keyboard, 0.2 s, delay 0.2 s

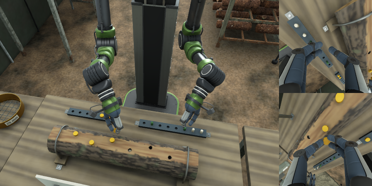R -110 761 431, 8 95 -29, -59 28 76, 11, tips 0 -14 145, 12 13 147, -12 15 147. L 190 814 485, -18 94 -28, -69 -32 -65, 16, tips 0 17 145, 12 -16 146, -12 -16 147. Base. Camera 945, -1 78 63, 100 2 0

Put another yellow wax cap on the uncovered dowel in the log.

R> d15 f7 s20 i6 q1 j2 x11 L> d11 f22 w5 i1 q1 j1 x1
